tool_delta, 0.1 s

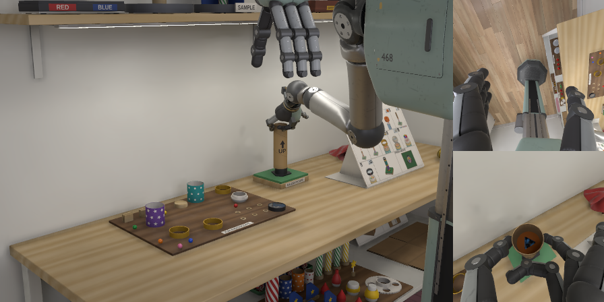R 201 422 1982, -15 66 74, 97 -7 25, 47, tips 0 -34 144, 23 104 128, 0 30 147, -23 -22 98. L 81 82 875, 0 100 0, -39 0 92, 126, tips 0 76 145, 23 -74 147, 0 -74 147, -23 -74 147. Base. Camera 634, 0 25 97, 100 0 0

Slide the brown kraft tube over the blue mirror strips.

R499502499500500500485t500506499i500500500m500491498r500500500 L500500500 B500500500
